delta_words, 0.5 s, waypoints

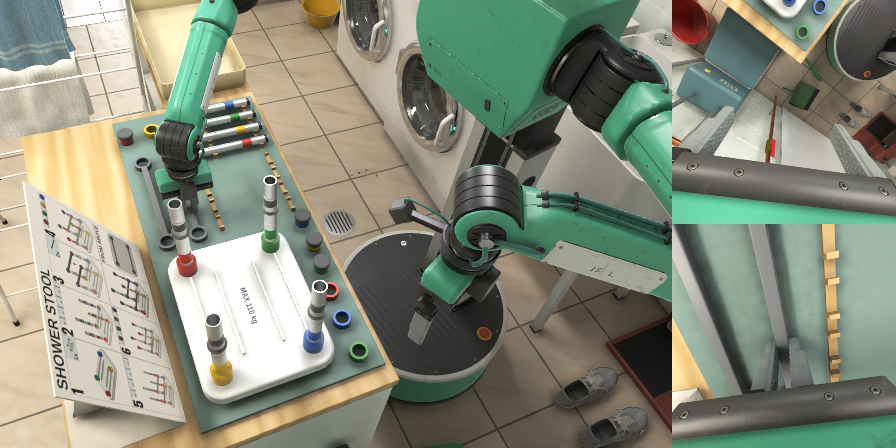R -246 1041 852, 0 100 0, 92 0 40, 13. L 203 674 406, 0 100 1, 65 -1 76, 110. Base. Camera 1906, 7 78 62, 100 -8 0

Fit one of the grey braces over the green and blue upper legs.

R right 57 up 136 near 60 tipaway 0 close 13 L right 0 B500500500
